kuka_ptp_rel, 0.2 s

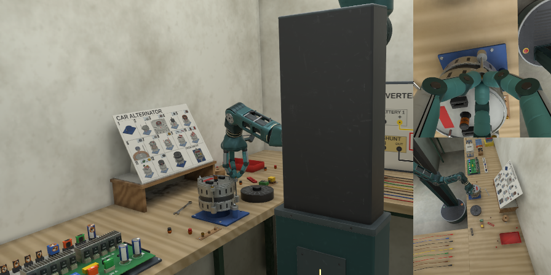R joints -81 29 79 -20 -74 -149, 192 505 147, -1 0 -100, -64 -76 0, 3, tips 0 -11 153, 9 5 152, -8 5 151. Torso joints 821. Base. Camera -967 -376 552, 74 65 -18, 65 -76 -6

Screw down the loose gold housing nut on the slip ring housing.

PTP_REL {A1 -2.29, A2 4.30, A3 -7.99, A4 -12.03, A5 -9.43, A6 24.75}
GRIP(3.7)
